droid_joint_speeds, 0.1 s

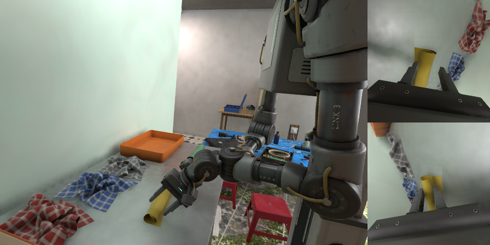R joints 0 6 -65 82 52 -29 -75, 422 -50 27, 82 6 -57, -57 -5 -82, 23. L joints -17 -5 -27 102 40 -43 -104, 400 137 49, 63 5 -78, 77 6 63, 52. Torso joints 916. Base. Camera 201 670 452, 25 -94 -21, -96 -27 8

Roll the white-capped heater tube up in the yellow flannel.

[0.00, 0.00, 0.00, 0.00, 0.00, 0.00, 0.00, 0.81, 0.28, -0.15, 0.00, 0.03, 0.70, -0.78, -0.70, 0.51, 0.000, 0.000, 0.000, 0.00]
